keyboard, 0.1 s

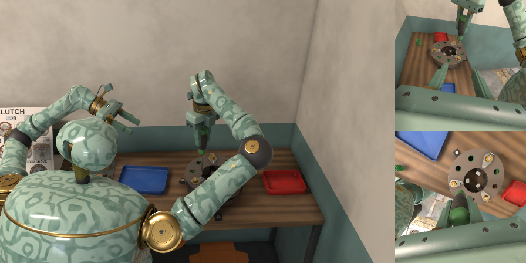R 29 722 1047, 0 100 0, 74 0 67, 29. L -212 705 1100, 88 42 -24, -27 1 -96, 52. Base. Camera 991, 1 55 84, 100 -2 0

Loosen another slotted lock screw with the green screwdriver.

R> d1 s1 q12 x10
